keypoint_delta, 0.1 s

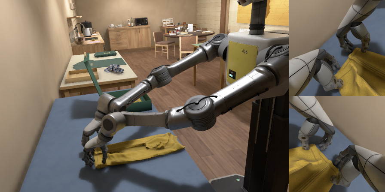R -282 622 948, 5 100 -3, -85 3 -53, 36, tips 14 25 134, 24 77 135, 6 77 135, -11 77 132. L -251 623 840, 4 100 4, 99 -3 -10, 36, tips 14 -24 134, 25 -77 136, 6 -77 135, -11 -77 131. Base. Camera 649, -2 36 93, 100 7 0

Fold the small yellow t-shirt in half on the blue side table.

R500502501495500497503499502t500500500m500499500r500500500 L500503500504499500495499501t500500500 B500500500
